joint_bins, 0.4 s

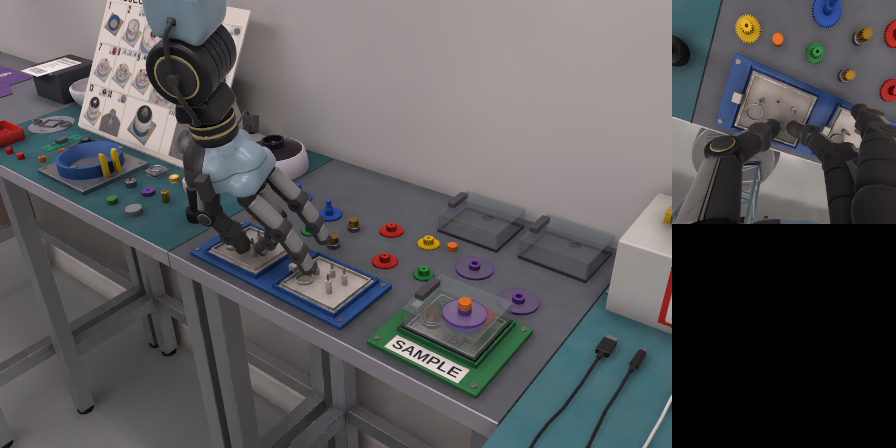R joints 58 42 18 138 45 -12 3, 414 -299 842, 16 -8 -98, -8 -99 7, 7, tips 0 -17 176, 30 96 176, 0 13 178, -30 96 176. Torso joints 582. Camera -315 -661 1348, 81 26 -52, 28 -96 -5

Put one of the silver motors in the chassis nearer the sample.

118 114 117 130 135 142 125 27 128 126 128 128 145 118 128 132 128 128 145 118 128
